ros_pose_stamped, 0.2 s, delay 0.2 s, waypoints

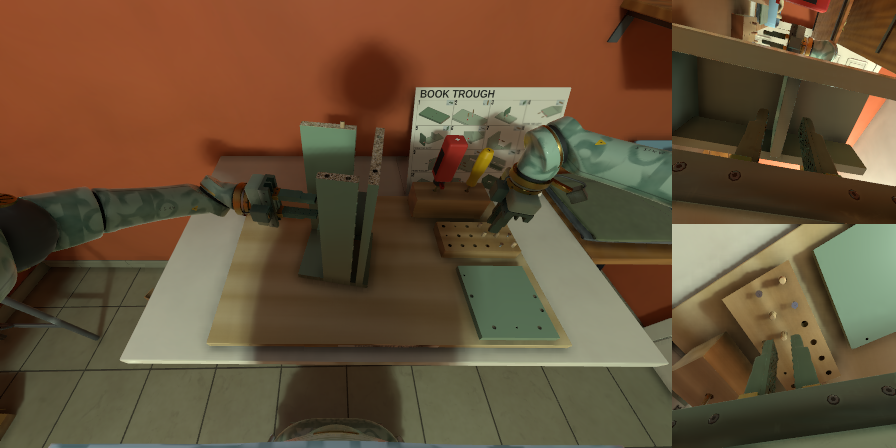R 531 -368 101, 1 0 -100, -96 27 -1, 17. L 511 52 179, -15 -99 0, -1 1 100, 35. Base. Head 0 50. Camera 149 -1 555, 64 0 -77, 0 -100 0
right_pose: {position: {x: 0.5309, y: -0.3680, z: 0.1015}, orientation: {x: -0.605, y: 0.796, z: -0.001, w: 0.003}}
right_gripper: {position: 0.0170}
left_pose: {position: {x: 0.5114, y: 0.0516, z: 0.1787}, orientation: {x: 0.703, y: -0.056, z: -0.050, w: 0.707}}
left_gripper: {position: 0.0347}
base: {forward: 0.0000, left: 0.0000, turn_left: 0.000}
head: {pan: 0.003, tilt: 0.872}

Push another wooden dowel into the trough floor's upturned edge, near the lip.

right_pose: {position: {x: 0.5314, y: -0.3711, z: 0.0919}, orientation: {x: -0.606, y: 0.796, z: 0.001, w: 0.005}}
left_pose: {position: {x: 0.5114, y: 0.0523, z: 0.1791}, orientation: {x: 0.703, y: -0.056, z: -0.050, w: 0.707}}
base: {forward: 0.0001, left: -0.0001, turn_left: 0.000}
head: {pan: 0.006, tilt: 0.872}
